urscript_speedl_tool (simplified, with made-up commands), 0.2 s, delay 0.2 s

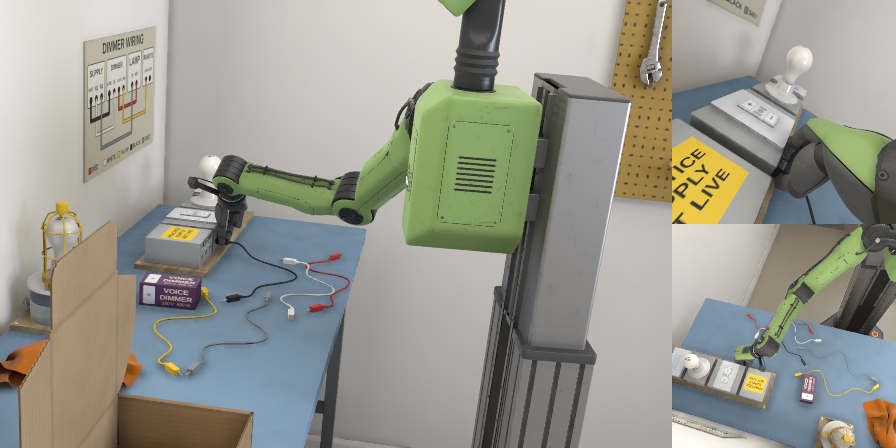R -210 656 1928, -10 99 8, 8 -7 99, 6, tips 14 36 124, 24 57 125, 5 57 125, -10 44 55. Base. Camera 701, 3 30 95, 100 -9 0

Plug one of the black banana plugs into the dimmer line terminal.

speedl(in_tool([0.008, -0.003, -0.002, 0.01, 0.02, 0.00]), a=5)
rq_move(255)
set_thumb([0.000, 0.000, 0.000])
set_index([0.000, 0.000, 0.000])
set_middle([0.000, 0.000, 0.000])
set_ring([0.000, 0.000, 0.000])
set_base([0.000, 0.000, 0.00])
